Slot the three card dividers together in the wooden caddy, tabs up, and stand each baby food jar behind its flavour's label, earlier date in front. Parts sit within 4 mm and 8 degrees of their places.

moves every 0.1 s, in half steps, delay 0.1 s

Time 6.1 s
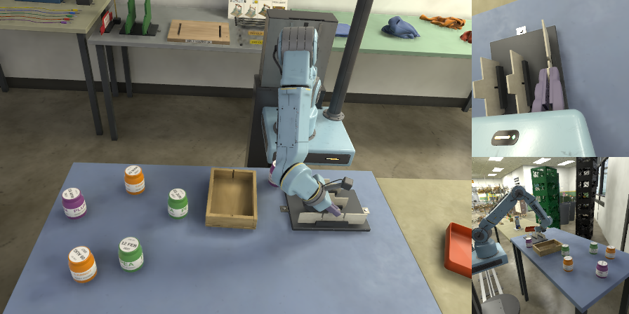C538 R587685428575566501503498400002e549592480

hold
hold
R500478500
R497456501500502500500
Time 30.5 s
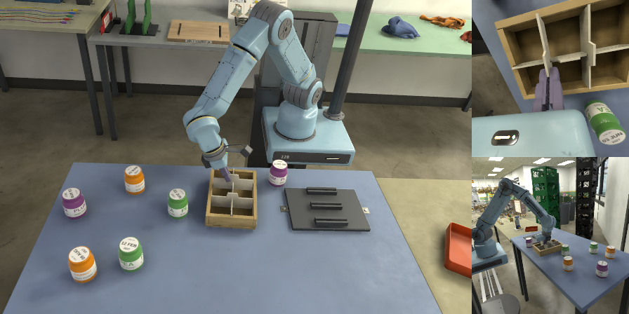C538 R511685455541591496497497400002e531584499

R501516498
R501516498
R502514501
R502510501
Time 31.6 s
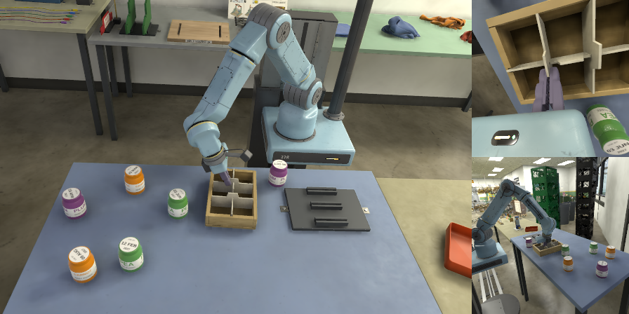C538 R511688455541591496497497400002e530585498

hold
hold
hold
hold
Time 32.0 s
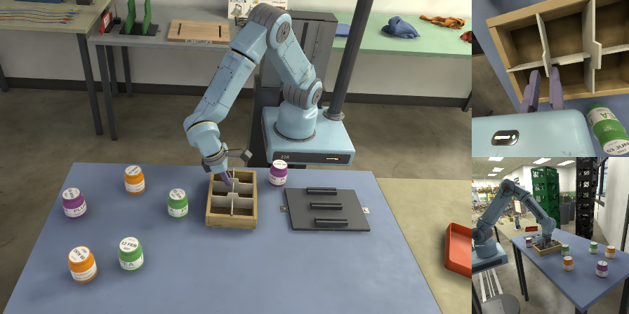C538 R511688455541591496497497400016e530585498

hold
R500480500500500500540
R499458497500502500540
R494448494498510499540
R489454491497520498537
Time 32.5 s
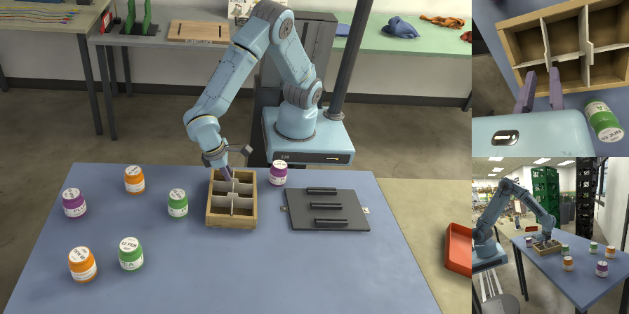C538 R510680454541591495494497400035e533582500

R483472490492528498500
R481488489492534498500
R478496489493536496500
R478496487493538496500
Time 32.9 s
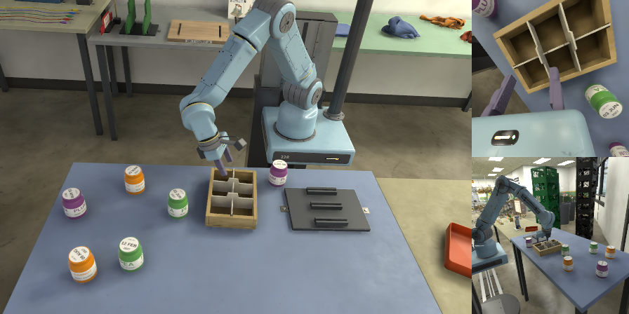C538 R506676452540589480470492405059e533580504

R478496487492536498500
R479496488492536498500
R477494488490536497500
R476496490490536497500
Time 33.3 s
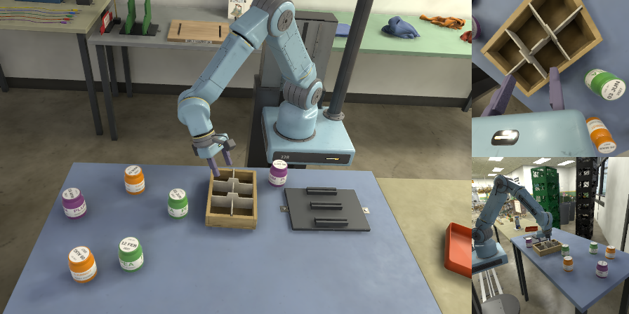C538 R501675449534587464445488418059e532579505

R477496488492536498500
R477496488492536498500
R477496488492536498500
R476496490492538498500
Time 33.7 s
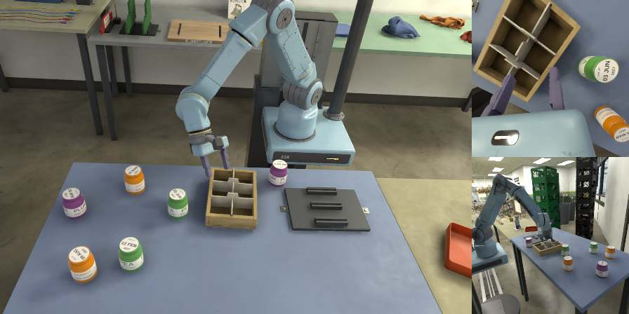C538 R496674447525583450424485437059e532578507

R477496488492536498500
R477498488492536498500
R476500490492536498500
R476500490493536496500
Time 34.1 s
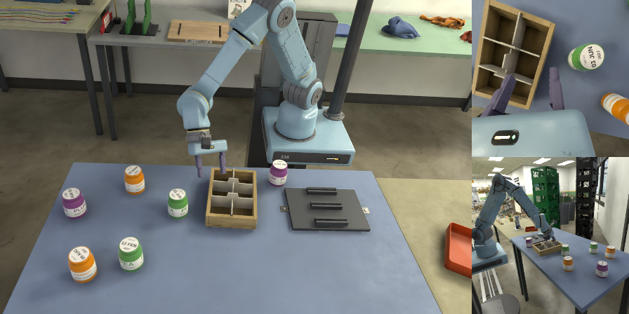C538 R490674445511579440409484462059e533578507

R476498490493536496500
R476498490492536498500
R476498490492536498500
R475500492492536498500
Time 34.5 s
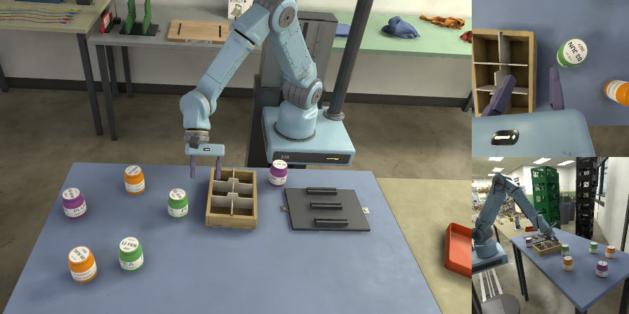C538 R485673443496576435402485489059e534577507

R476502490492536498500
R476502490492536498500
R475502492492536498500
R475502494492536498500
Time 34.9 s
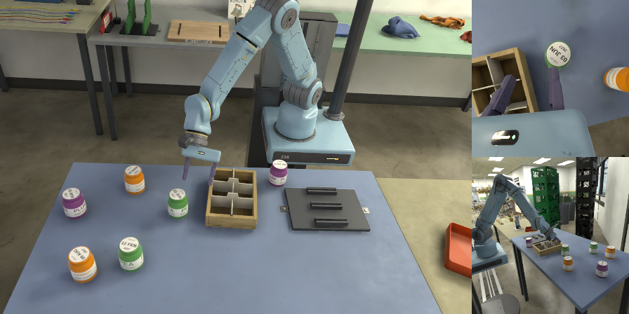C538 R479674441479572434402488517059e535578505

R476504493492536498500
R476504490492536498500
R475502492492536498500
R475502494492536498500
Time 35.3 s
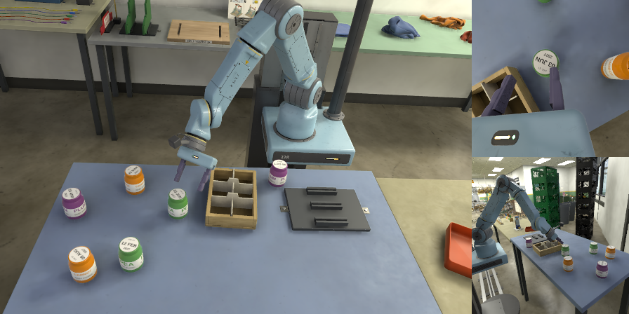C538 R474675439463569437410492544059e539580499

R478502494492534498500
R481502493494530499500
R484502495496522500500
R489502498498516499500
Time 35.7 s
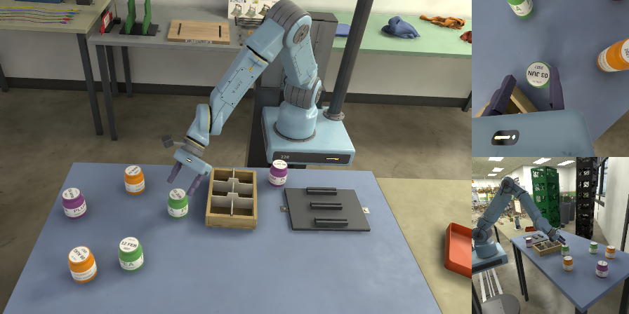C538 R469675438452567444422497563059e543582493

R494500499498508499500
hold
R500500500
hold
R501502498
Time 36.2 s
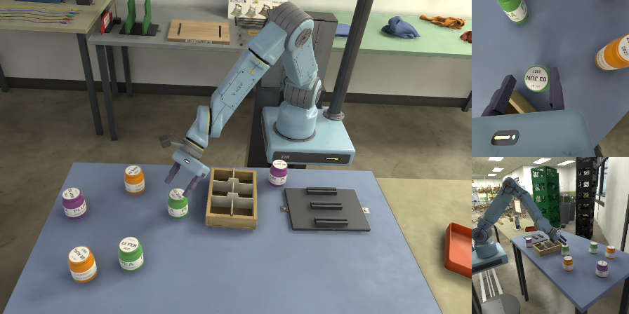C538 R469675438450567445425498566059e544583492

R501516498496500500500
R504532498493498500500
R505536496496498500500
R504528498
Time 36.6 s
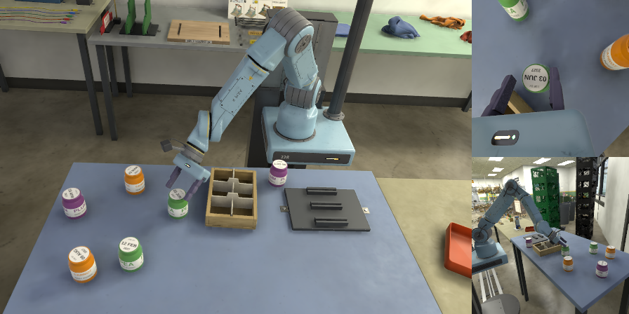C538 R469681438450565442424500565059e543587488

R503518499
hold
hold
hold
R500500500500500500483
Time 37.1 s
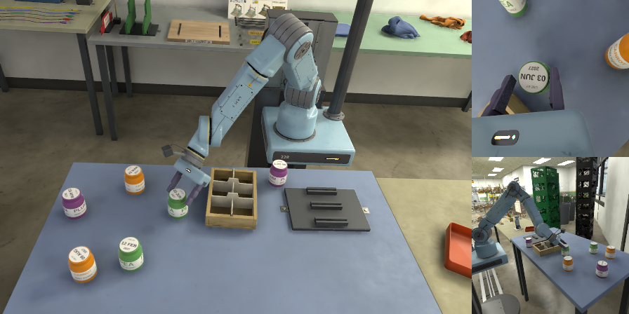C538 R469683437450565442424500565059e543588486

R501500498
hold
hold
hold
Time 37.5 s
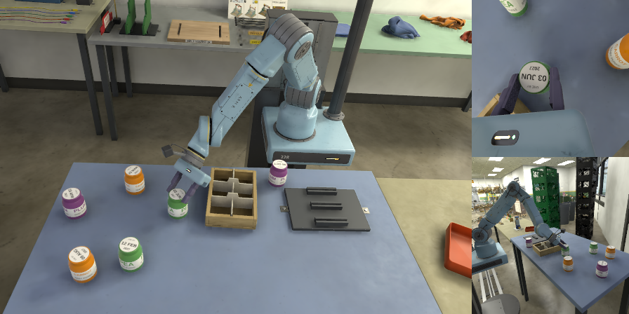C538 R470683437450565442424500565047e543588486

hold
hold
R502476501500500500490
R509450501
R529426499498496499500e517446557
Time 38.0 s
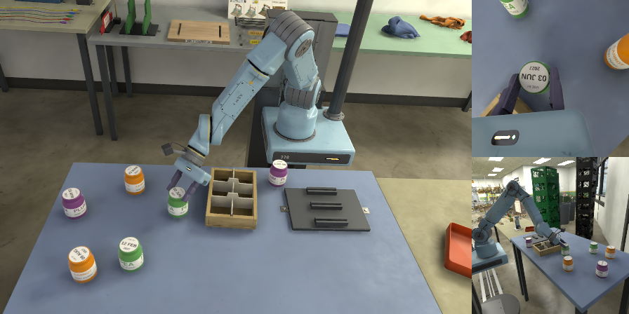C538 R470678437450565442424500565047e545585489

R553418494498490499500e526438569
R569422495498488499500e537442567
R580438495500486500500e543454556
R586468493500486500500e545470534
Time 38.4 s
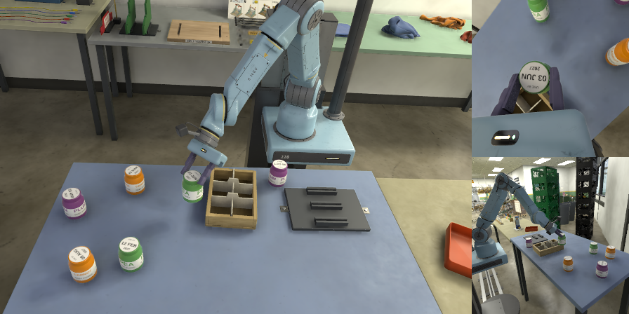C538 R485662436456565438419500558047e553573503

R583496494498486499500e541484513
R564508494498490499500e529494501
R544508496500492500500
R522504499
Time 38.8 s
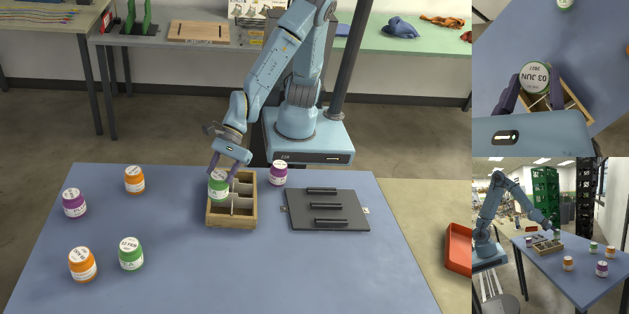C538 R499663435461565434414500551047e560570504

hold
hold
hold
R498518499
R498538499
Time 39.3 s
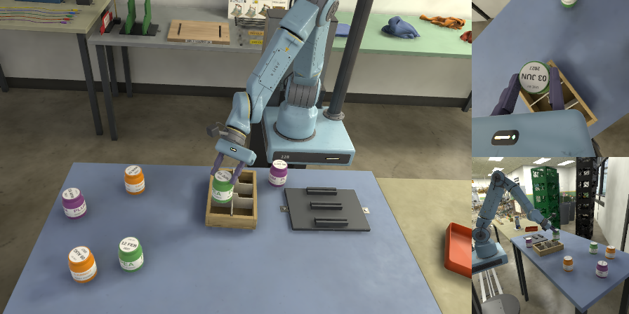C538 R500663435462565434414500551047e560571503

R499548497
R502548501
R502546501
R499544502
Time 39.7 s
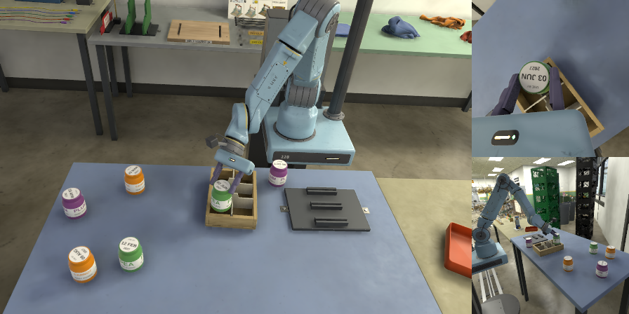C538 R500674434462565434414500551047e560577493

R500534500
R502524501
R502512501
hold
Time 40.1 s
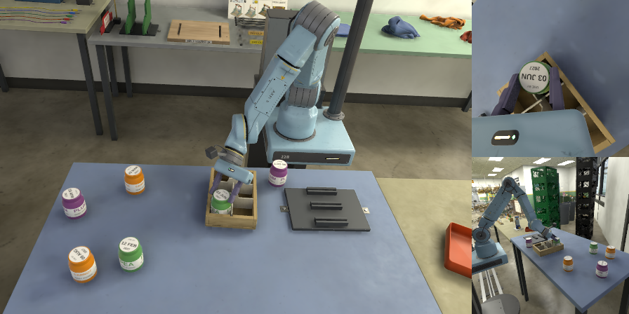C538 R500681434461565434414500551047e559581489

hold
R500502500500500500512
hold
hold
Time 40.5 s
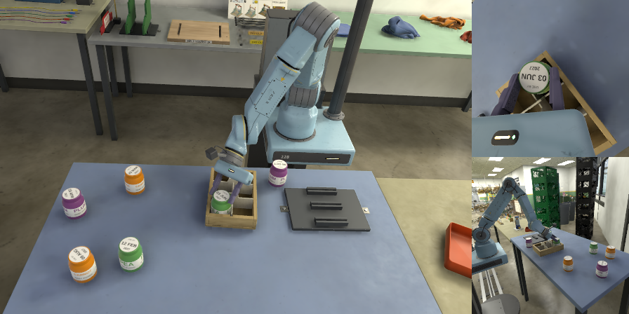C538 R500681434461565434414500551055e559581488

hold
hold
hold
R500476500
R495456497
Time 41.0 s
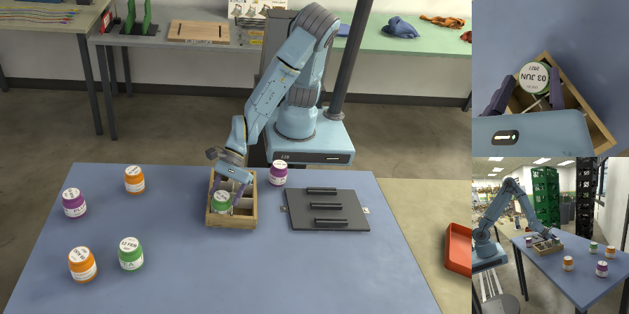C538 R500679434462565434414500551059e560580490

R470454480
R443466456497504501500
R426478441497506501500
R423486437499506502500
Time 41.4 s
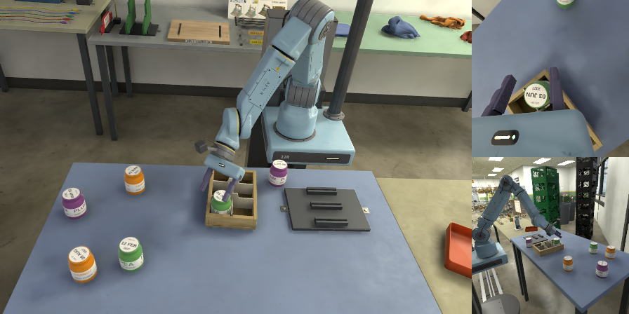C538 R489671426460564434415501553059e553579492

R419492437498506503500
R417494436496504502500e428538487
R417496436497504501500
R418500439497506501500
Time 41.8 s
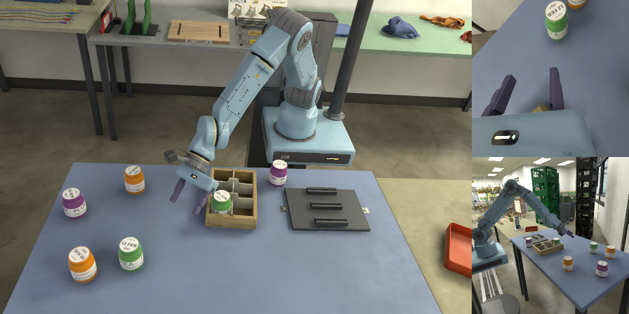C538 R470669413456562435417500556059e538587490

R420506435496504502500
R422512436496504502500
R425516443497504501500
R435518449497504501500
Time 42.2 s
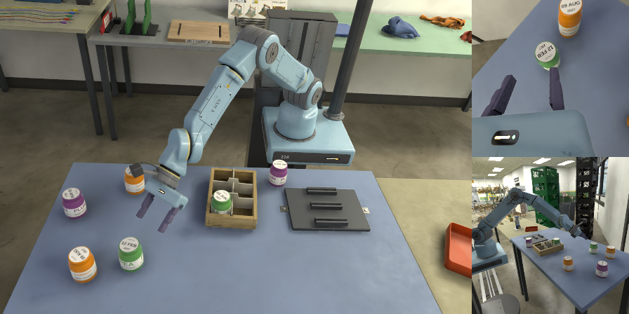C538 R453671399453561436419500559059e517602490

R451514466
R472512473497502501500
R485506486
hold
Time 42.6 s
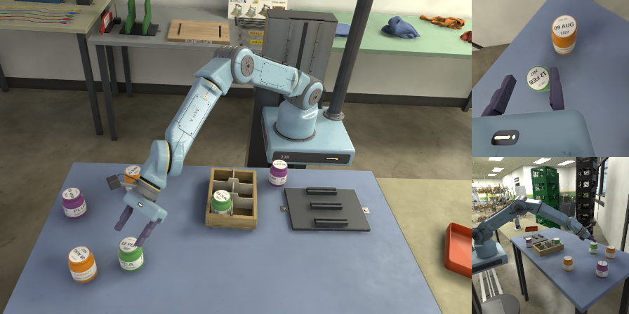C538 R445673394451560436421501561059e509612490

R500500500
hold
R501504498
R502520501
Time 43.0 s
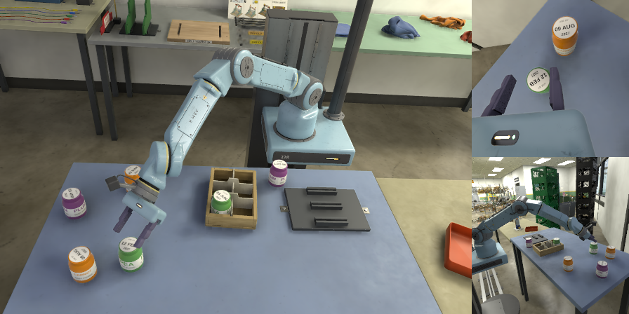C538 R445674394451559436421501561059e509612490

R503536499501500503500
R504540498
R504532498
R500518500
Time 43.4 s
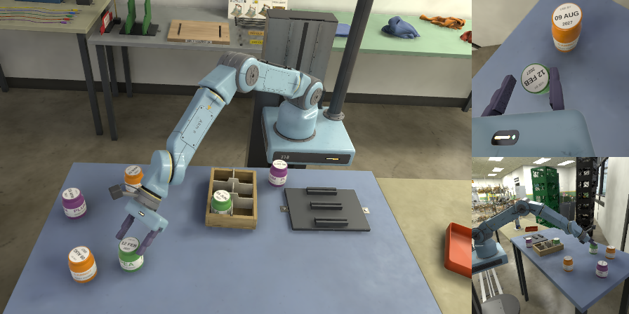C538 R446681394451559436421500561059e513614484

hold
R503502499
hold
R500500500
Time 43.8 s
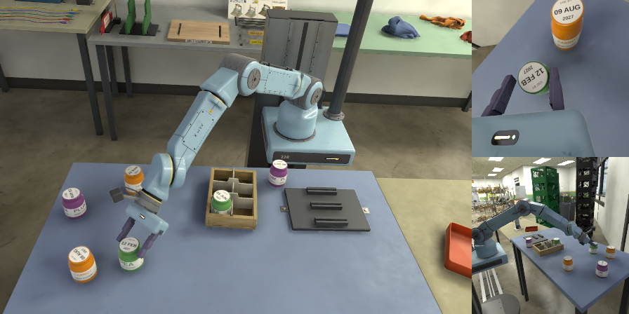C538 R446682393451559436421500561059e514615484

R497498501500500500483
R500500500
hold
hold
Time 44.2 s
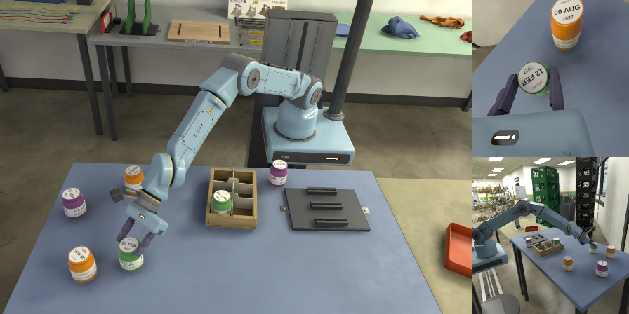C538 R446682393451559436421500561048e514615484

R500500500
hold
hold
R500500500500500500490
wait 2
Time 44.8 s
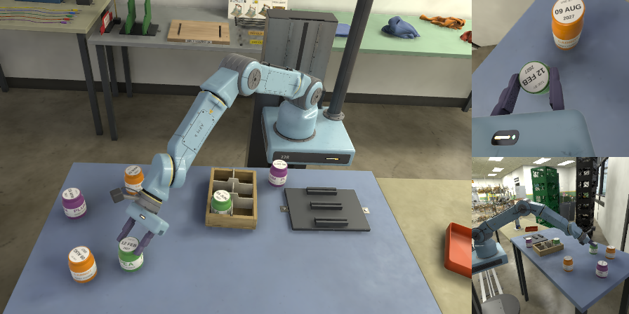C538 R446682393451559436421500561048e514615484

R502478501
R509454505500498500500
R534436521500492500500
R559434534498486499500
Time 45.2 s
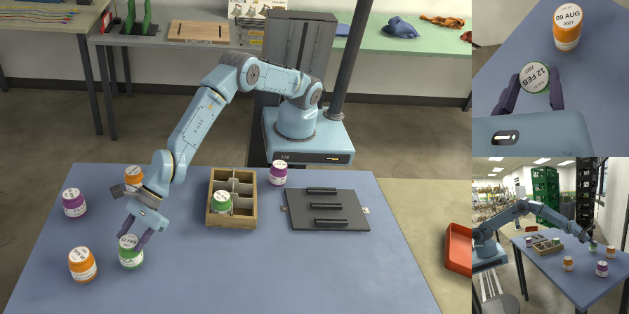C538 R448676395451559436420499560047e514608489

R576432541498484499500
R578438545501484498500
R578446545501482498500
R580450549500482500500e539430556
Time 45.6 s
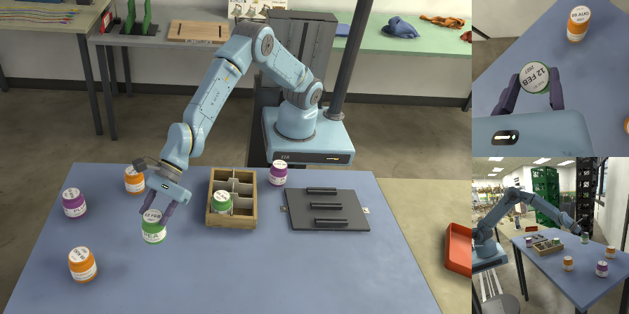C538 R464662403460559430413499550047e523589499

R588462551500480500500e548434548
R590474552498480499500e551442543
R593488554499480497500e554450538
R593496554501480498500e551458536
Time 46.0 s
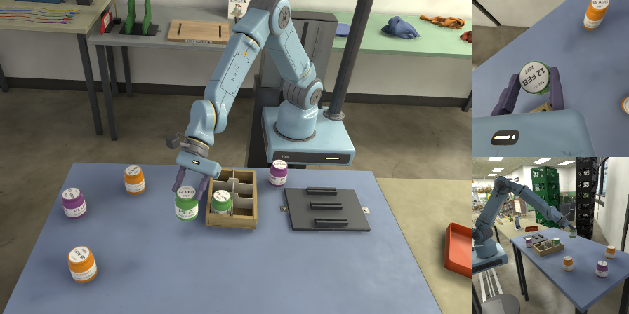C538 R483655414471559425407500536047e535576508

R593502554500478500500e548464533
R592506553500478500500e541470532
R587510550501482498500e535476528
R578512545499484497500
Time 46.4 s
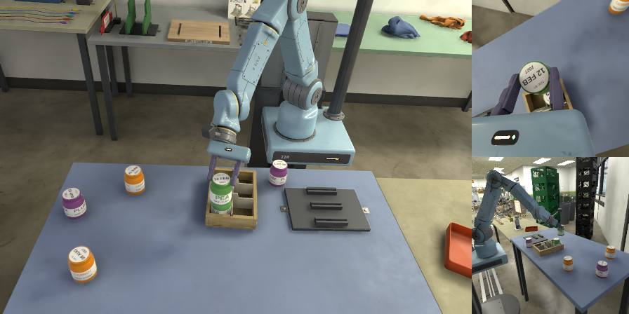C538 R503656425483559421402499521047e545569515

R555512533498488499500
R538508523500490500500
R520504510
hold
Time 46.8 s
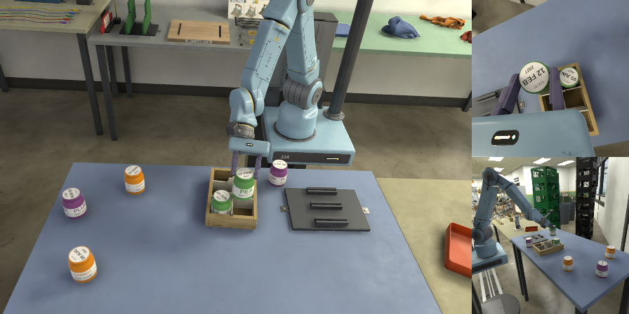C538 R515658432489559420401499513047e548567517

hold
hold
R500516500
R500536500
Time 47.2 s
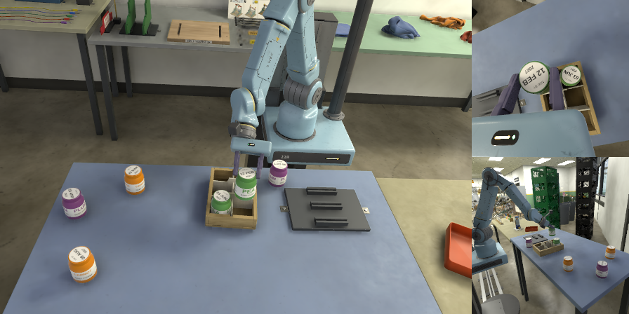C538 R515659432490559420401499513047e547568516

R500550500
R502552501
R502548501
R502544501
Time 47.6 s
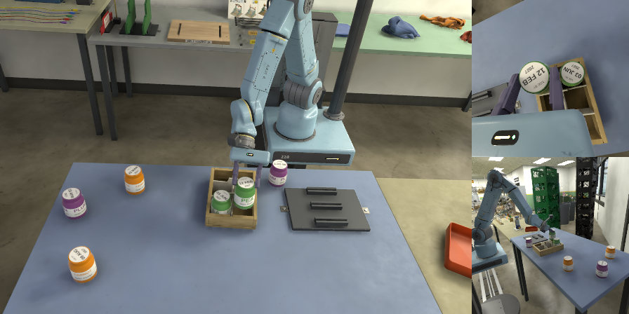C538 R515670431490559420401500513047e544572508

R499542502
R500538500
R500532500
R500522500
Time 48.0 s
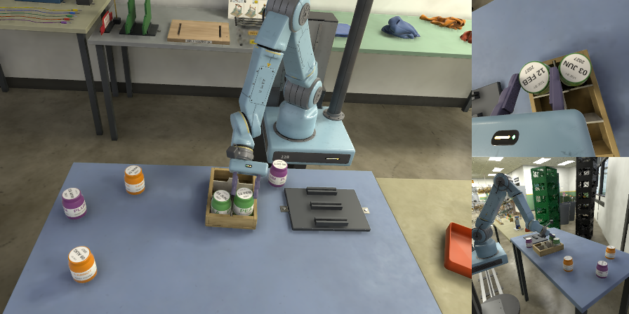C538 R515679431490559420401500513047e541577501

hold
R502502501
hold
hold
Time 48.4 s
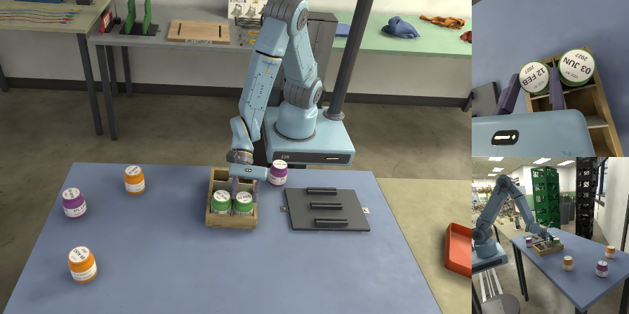C538 R515680431489559420401499513047e541578500

R500502500500500500512
hold
hold
hold
